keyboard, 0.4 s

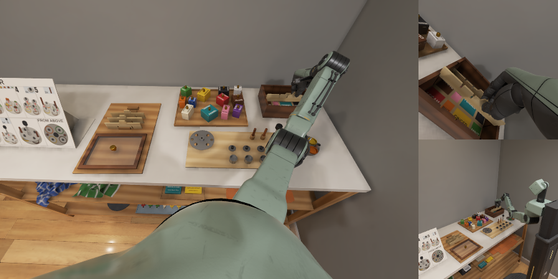R 439 503 678, 17 98 9, -2 -9 100, 0, tips 19 47 148, 30 64 150, 8 63 150, -13 43 78. Base. Head 11 53. Camera 623, 0 80 60, 100 0 0

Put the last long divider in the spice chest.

> f28
